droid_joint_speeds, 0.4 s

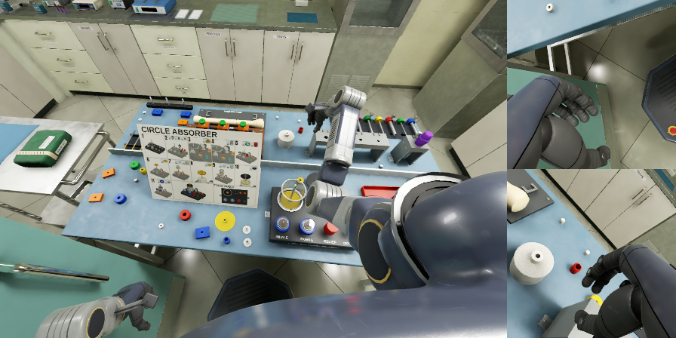R joints 22 39 14 70 7 -74 -25, 585 -443 165, -1 0 -100, 98 -17 0, 29, tips 15 25 124, 24 69 126, 6 69 125, -10 40 66, -22 39 59. L joints -26 -51 26 133 19 -76 7, 160 251 93, -47 0 -88, -88 0 47, 40, tips 15 -19 124, 21 -74 125, 4 -74 126, -12 -75 122, -27 -77 109. Torso joints 739. Base. Head -18 56. Camera 103 -24 738, 52 -17 -83, -31 -95 0

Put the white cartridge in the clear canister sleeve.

[0.01, -0.01, 0.01, 0.03, 0.01, -0.01, -0.01, 0.69, 0.000, 0.000, 0.000, 0.000, 0.000, 0.000, 0.000, 0.000, 0.000, 0.000, 0.000, 0.000, 0.000, 0.000, 0.000, 0.02, -0.03, -0.02, 0.01, -0.01, 0.02, 0.00, 0.58, 0.000, 0.000, 0.000, 0.000, 0.000, 0.000, 0.000, 0.000, 0.000, 0.000, 0.000, 0.000, 0.000, 0.000, 0.000, 0.000, 0.090, 0.010, 0.280, 0.00, 0.00]
